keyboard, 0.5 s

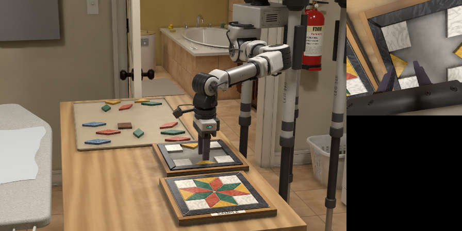R 95 608 1568, -1 100 0, -20 0 98, 43. Base. Camera 655, 0 29 96, 100 0 0

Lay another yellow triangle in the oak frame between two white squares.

> a25 r21 w78 e19
